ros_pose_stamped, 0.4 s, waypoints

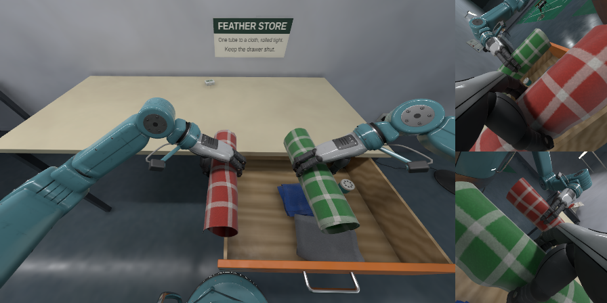R 424 -239 903, 0 15 -99, 0 99 15, 70, tips 15 0 124, 21 85 125, 4 85 126. L 424 12 903, 0 -14 -99, 1 99 -14, 69, tips 15 -5 124, 21 -89 125, 4 -90 125. Base. Head 0 49. Camera 185 0 1268, 66 0 -75, 0 -100 0
right_pose: {position: {x: 0.4236, y: -0.2386, z: 0.9029}, orientation: {x: 0.001, y: 0.997, z: 0.073, w: 0.000}}
right_gripper: {position: 0.0698}
right_thumb: {thumb_x: 0.0150, thumb_y: 0.0002, thumb_z: 0.1242}
right_index: {index_x: 0.0208, index_y: 0.0849, index_z: 0.1252}
right_middle: {middle_x: 0.0041, middle_y: 0.0852, middle_z: 0.1255}
left_pose: {position: {x: 0.4238, y: 0.0125, z: 0.9033}, orientation: {x: -0.003, y: -0.998, z: 0.070, w: 0.000}}
left_gripper: {position: 0.0691}
left_thumb: {thumb_x: 0.0153, thumb_y: -0.0053, thumb_z: 0.1243}
left_index: {index_x: 0.0214, index_y: -0.0891, index_z: 0.1253}
left_middle: {middle_x: 0.0039, middle_y: -0.0896, middle_z: 0.1254}
base: {forward: 0.0000, left: 0.0000, turn_left: 0.000}
head: {pan: 0.002, tilt: 0.851}

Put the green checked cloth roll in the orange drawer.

right_pose: {position: {x: 0.4236, y: -0.2388, z: 0.9033}, orientation: {x: 0.001, y: 0.997, z: 0.073, w: 0.000}}
right_gripper: {position: 0.0548}
right_thumb: {thumb_x: 0.0153, thumb_y: 0.0173, thumb_z: 0.1249}
right_index: {index_x: 0.0204, index_y: 0.0749, index_z: 0.1245}
right_middle: {middle_x: 0.0043, middle_y: 0.0791, middle_z: 0.1247}
left_pose: {position: {x: 0.4237, y: 0.0124, z: 0.9037}, orientation: {x: -0.003, y: -0.998, z: 0.070, w: 0.000}}
left_gripper: {position: 0.0541}
left_thumb: {thumb_x: 0.0161, thumb_y: -0.0210, thumb_z: 0.1240}
left_index: {index_x: 0.0213, index_y: -0.0802, index_z: 0.1254}
left_middle: {middle_x: 0.0040, middle_y: -0.0835, middle_z: 0.1245}
base: {forward: 0.0000, left: -0.0166, turn_left: 0.000}
